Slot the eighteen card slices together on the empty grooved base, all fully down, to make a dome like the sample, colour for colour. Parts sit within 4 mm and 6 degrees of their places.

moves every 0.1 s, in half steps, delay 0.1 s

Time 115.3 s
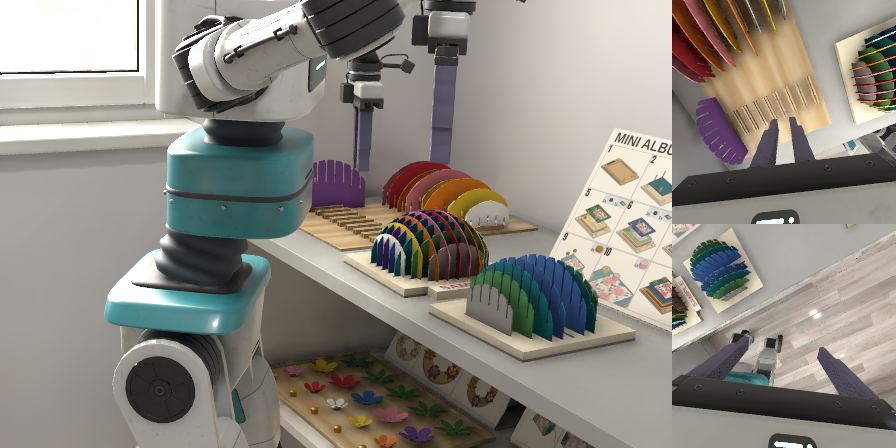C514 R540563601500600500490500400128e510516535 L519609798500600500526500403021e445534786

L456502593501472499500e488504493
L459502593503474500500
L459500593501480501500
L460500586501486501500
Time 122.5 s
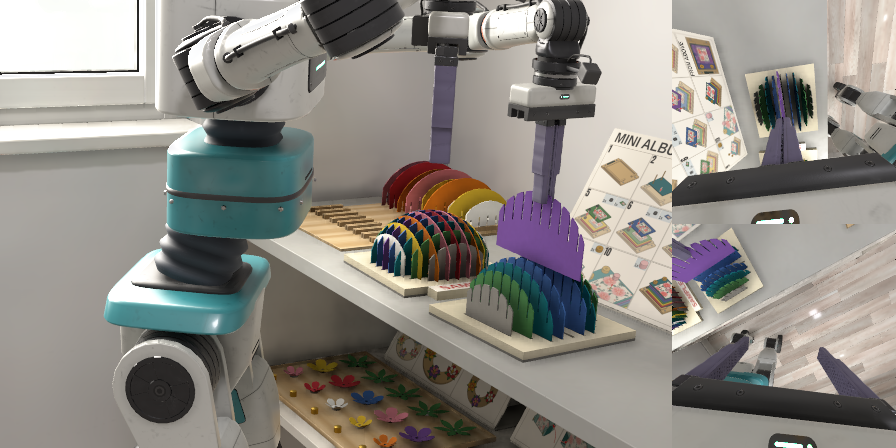C514 R540563601500600500490500400128e510515535 L586593661499600503415500448001e559536729

L499562501e502522493
L500562500
L501550501
L500536500
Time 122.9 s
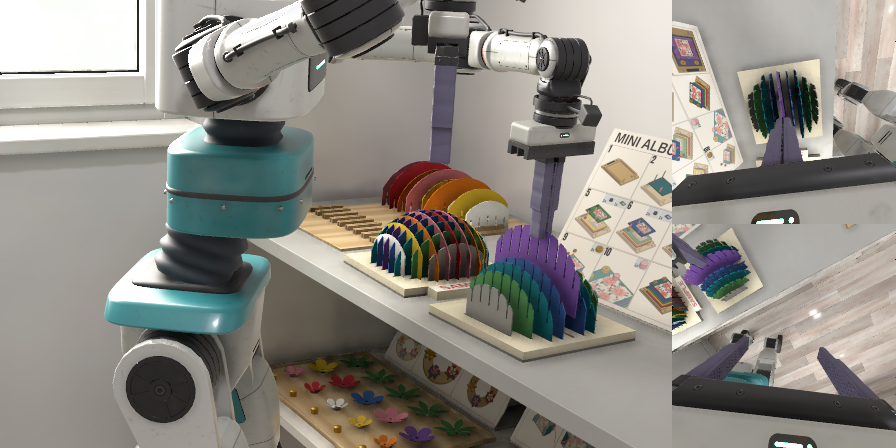C514 R540563601500600500490500400128e510515535 L586607661497600505415500448001e559541727

L500518500
hold
L500500500
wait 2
L500504500
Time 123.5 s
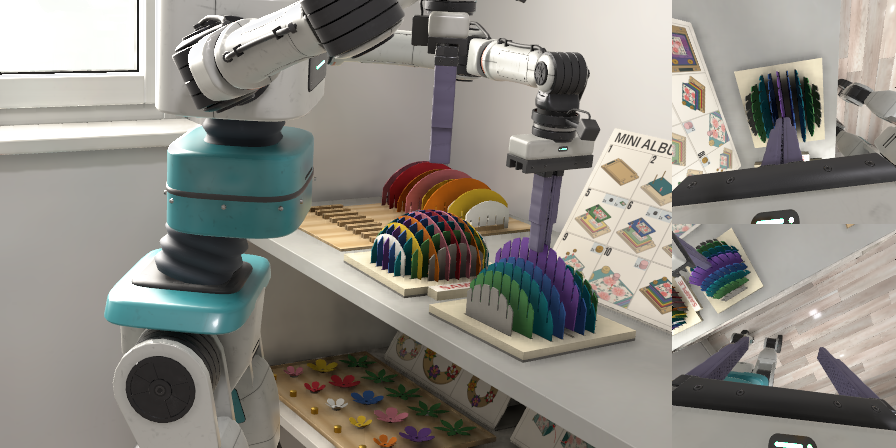C514 R540563601500600500490500400128e510515535 L586611662497600505415500448001e559544727

L499510499
L500510500
L501508499
L503508497
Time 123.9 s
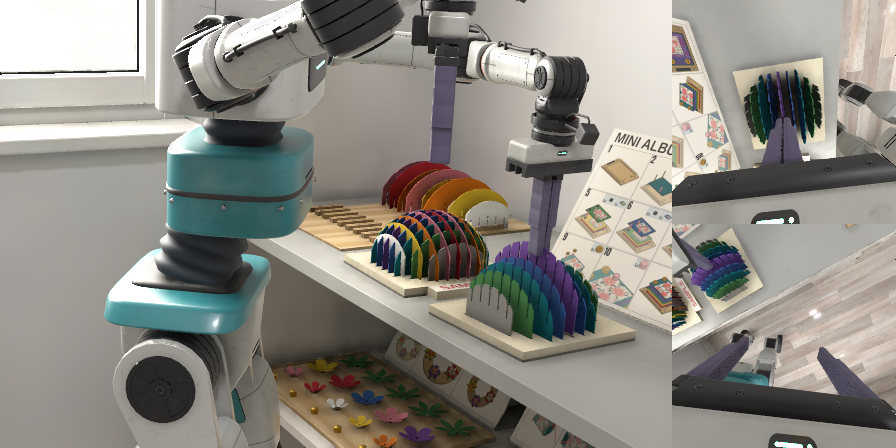C514 R540563601500600500490500400128e510515535 L586612661497600505415500448001e559545727

L502506496
L500506497499500499500
L499510501496500498500
L499512501494500497500
